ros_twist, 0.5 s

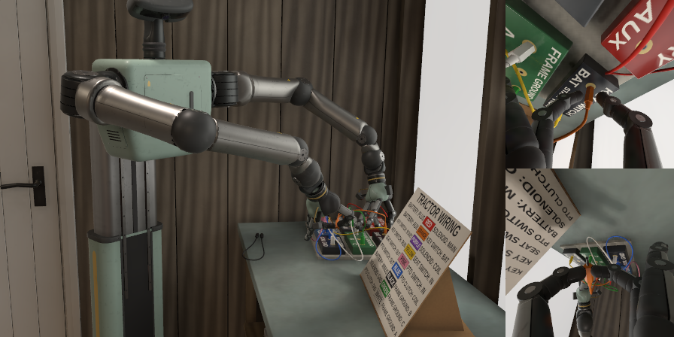R 485 301 149, 1 64 -77, -91 -32 -28, 5, tips 0 -14 128, 23 89 140, 0 9 131, -23 86 141. L 445 645 68, 33 -14 -93, 20 98 -8, 18, tips 0 18 145, 23 -103 129, 0 -17 146, -23 -103 129. Base. Camera 1336 -970 606, -67 72 -19, 73 68 1

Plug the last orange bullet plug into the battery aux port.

right_twist: {linear: {x: 0.000, y: 0.000, z: 0.000}, angular: {x: 0.00, y: 0.00, z: 0.00}}
right_gripper: {position: 0.000}
right_thumb: {thumb_x: 0.000, thumb_y: 0.000, thumb_z: 0.000}
right_index: {index_x: 0.000, index_y: 0.000, index_z: 0.000}
right_middle: {middle_x: 0.000, middle_y: 0.000, middle_z: 0.000}
right_ring: {ring_x: 0.000, ring_y: 0.000, ring_z: 0.000}
left_twist: {linear: {x: -0.003, y: -0.003, z: 0.014}, angular: {x: -0.03, y: -0.05, z: 0.00}}
left_gripper: {position: 0.018}
left_thumb: {thumb_x: 0.000, thumb_y: 0.000, thumb_z: 0.000}
left_index: {index_x: 0.000, index_y: 0.000, index_z: 0.000}
left_middle: {middle_x: 0.000, middle_y: 0.000, middle_z: 0.000}
left_ring: {ring_x: 0.000, ring_y: 0.000, ring_z: 0.000}
cmd_vel: {linear: {x: 0.000, y: 0.000}, angular: {z: 0.000}}
